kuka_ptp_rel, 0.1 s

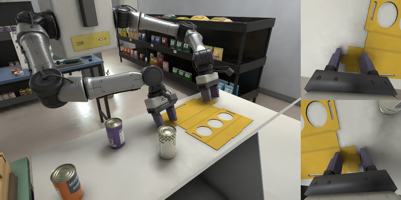R joints 63 17 -75 83 -136 81 69, 611 -35 20, 37 2 -93, -8 -99 -6, 50. L joints 71 42 -86 86 -117 62 46, 633 237 20, 36 -9 -93, -8 -99 6, 51. Torso joints 284. Base. Camera 999 -463 411, -66 60 -46, 69 72 -6

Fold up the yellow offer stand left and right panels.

R: PTP_REL {A1 0.09, A2 -0.15, A3 0.02, A4 -0.05, A5 0.04, A6 0.13, A7 0.04}
R: GRIP(49.6)
L: PTP_REL {A1 0.06, A2 -0.03, A3 0.02, A4 0.25, A5 -0.07, A6 0.18, A7 0.26}
L: GRIP(50.3)
